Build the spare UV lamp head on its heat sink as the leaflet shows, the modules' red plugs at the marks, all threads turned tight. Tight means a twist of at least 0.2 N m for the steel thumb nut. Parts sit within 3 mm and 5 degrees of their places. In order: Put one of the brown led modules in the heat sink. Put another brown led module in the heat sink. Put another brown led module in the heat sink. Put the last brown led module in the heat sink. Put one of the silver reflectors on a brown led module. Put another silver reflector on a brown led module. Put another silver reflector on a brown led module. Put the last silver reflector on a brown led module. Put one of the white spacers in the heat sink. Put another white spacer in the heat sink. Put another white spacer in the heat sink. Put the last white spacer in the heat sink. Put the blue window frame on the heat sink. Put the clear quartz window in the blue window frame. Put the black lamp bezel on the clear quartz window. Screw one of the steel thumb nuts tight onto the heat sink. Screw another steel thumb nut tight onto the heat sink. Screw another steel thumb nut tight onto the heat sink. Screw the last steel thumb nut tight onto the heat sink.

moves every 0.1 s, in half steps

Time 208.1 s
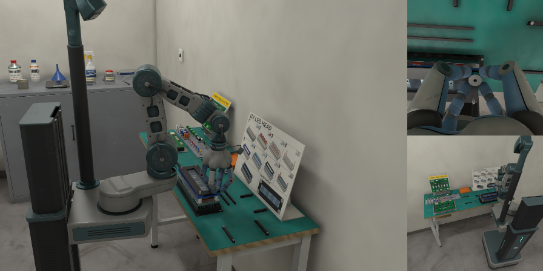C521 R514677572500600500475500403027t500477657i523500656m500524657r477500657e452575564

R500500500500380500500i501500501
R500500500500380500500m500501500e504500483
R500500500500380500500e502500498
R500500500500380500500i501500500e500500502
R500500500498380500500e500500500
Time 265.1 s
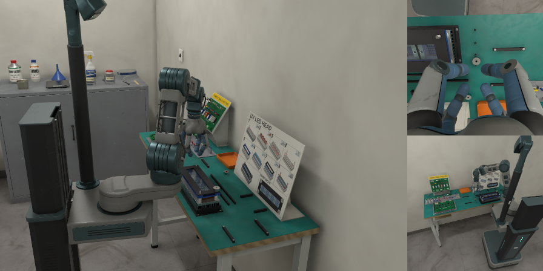C521 R490671643500600499543501590037t500471658i528500658m500528657r471500657e474578579

hold
R500498500
hold
R500504500t500501500i498500499
R500518500i499500500r501500500
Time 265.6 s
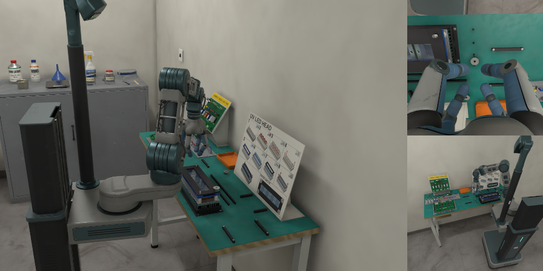C521 R490672644500600500543500590037t500472658i528500658m500528657r471500657e474578579

R500536500
R500564500r501500500
R502584498e512522531
R502586498e512526533
R502574498e510524531
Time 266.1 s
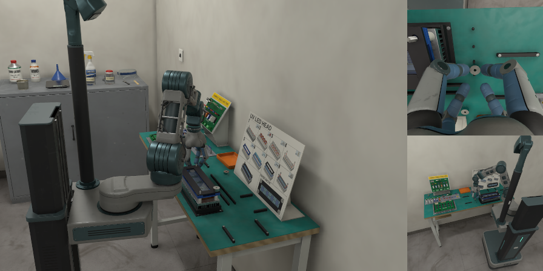C521 R490689643500600499543501590036t500472658i527500658m500528657r472500657e476582586

R498556500e507518525
R500538500
R502518498
R500506498
hold
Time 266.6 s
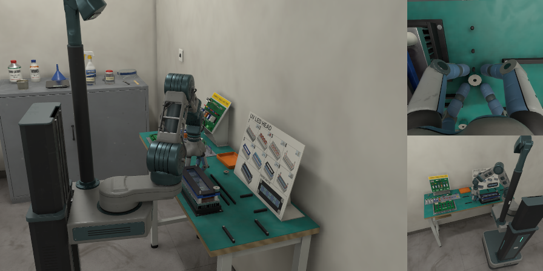C521 R490697644500600500543500590036t500473657i527500658m500528657r472500657e478585590

hold
Rt500505500i495500500m500496500r505500500
hold
Rt500505500i494500500m500496500
Rt500505500i494500500m500496500r505500500
Rt500505500i494500500m500496500r505500500
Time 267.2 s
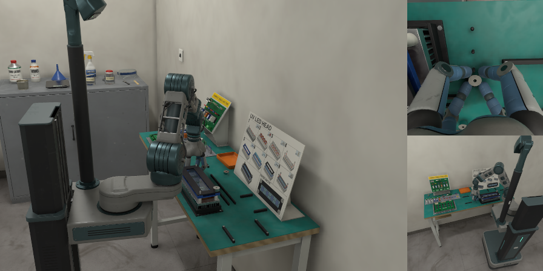C521 R490697643499600500543500590024t500479658i521500658m500523657r478500657e478585590

Rt500505500i494500500m500496500r505500500
Rt500501499i498500499m500500501r501500499
Rt500508496i487500494m500489495r512500494
Rt500515491i476500486m500477487r524500487
Rt500520488i469500480m500470481r531500481
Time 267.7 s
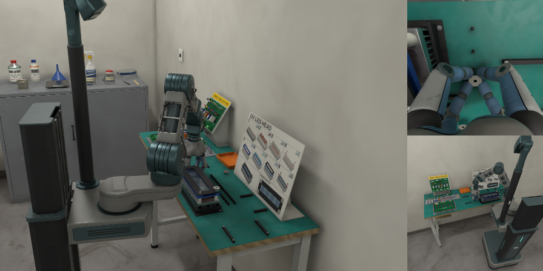C521 R490697643500600500543500590019t500482656i518500657m500520657r480500657e478585590

R500494500t500519489
R500480500t500518490
R500458500500492500500i471500482
R500436498500478500500m500471482
R500428498500456498500
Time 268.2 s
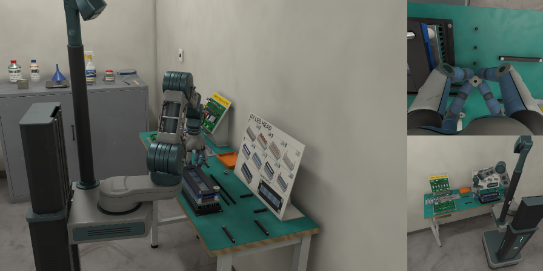C521 R490687643500600500532500595017t500484655i517500657m500520656r481500657e477583586

R498436496500430498500
R495446495498412500500
R497454492498406500500
R497458490500404500500t500516492
R495462489500402500500
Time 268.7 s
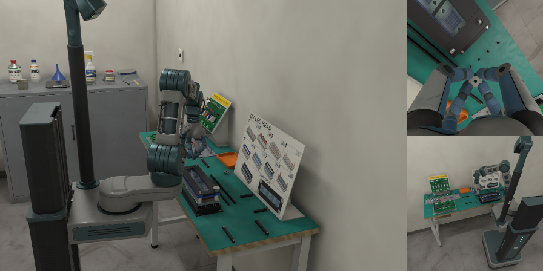C521 R489674641500600501454499589017t500483656i517500657m500520656r481500657e475579578

R492466487498402500500
R492470485498402498500
R492472483500402500500
R489476477500400500500
R487480473500400500500
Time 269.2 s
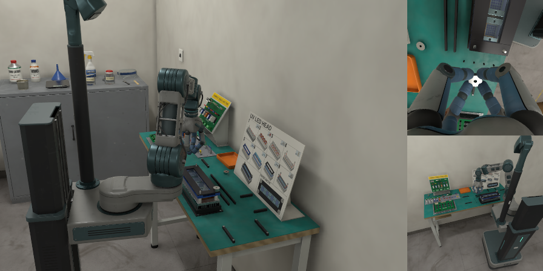C521 R487667637500600500402500518017t500483656i517500657m500520656r481500657e474577571

R484486470500402500500
R484490466500404500500
R483496462498404498500
R479500458498406498500
R476502455500412500500i472501482r529501481
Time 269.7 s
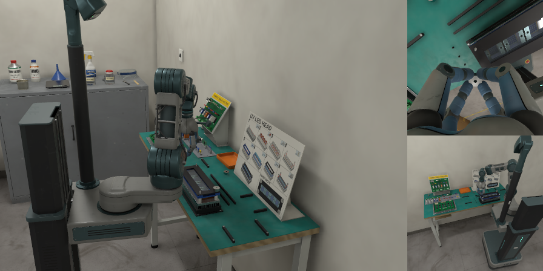C521 R481665627501600500423500436017t500483656i517500657m500520656r481500657e472575561

R478506454500430502500
R481512460500456500500i472501482r529501481
R487514473498478500500i472501482m499471481r529501481
Ri472501482r529501481
Ri472501482r529501481
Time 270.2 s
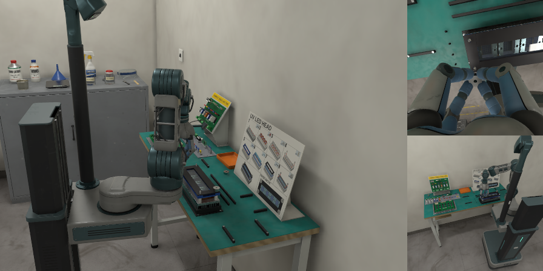C521 R478668620500600500445500417017t500483656i517500657m500520656r481500656e471574554

R500500500500500500500i472501482r529501481
Ri472501482r529501481
R500502500i472501482r529501481
R502514502i472502482r529501481
R502528502i472502482r529502481
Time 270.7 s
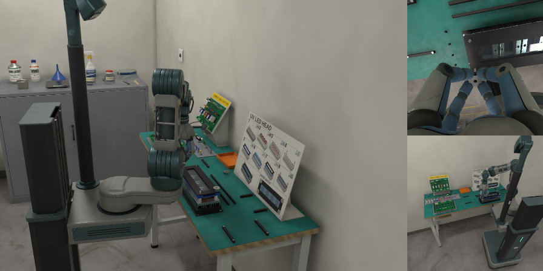C521 R478670620500600500445500417017t500483656i517500657m500520656r481500656e471574555

R502534502i472502482r529502481
R502530500i472502482m499471481r529502481
R502524500i472502482m499471481r529502481
R500518500i472502482m499471481r529502481
R500512500i472502482m499471481r529502481
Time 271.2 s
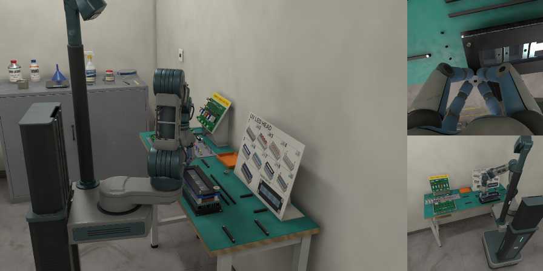C521 R479676620500600499445500417017t500483656i517500657m500520656r481500656e471575558

Ri472502482r529502481
Ri472502483m499471482r529502482
Ri472502483m499471482r529502482
Ri472502483m499471482r529502482
R498504500500512500500i472502482r529502481
R498504500500534500500i472502482m499471481r529502481
R498504500500564500500i472502482m499471481r529502481
